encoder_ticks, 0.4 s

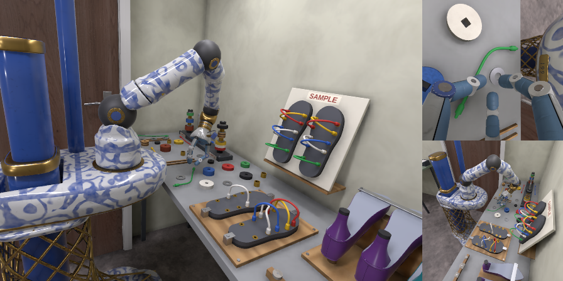R joints 15 50 44 108 -37 78 -102, 362 58 70, -48 -35 -81, -83 49 28, 21, tips 0 -18 147, 16 9 146, -16 9 146. Torso joints 533. Base. Camera -59 -765 451, 50 82 -29, 86 -49 9
2216,2614,2550,3280,1627,2936,883,21,0,-18,147,16,9,146,-16,9,146,533,0,0,2048

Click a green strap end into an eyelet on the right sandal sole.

2362,2580,2528,3330,1748,2873,938,21,0,-18,147,16,9,146,-16,10,147,533,0,0,2048
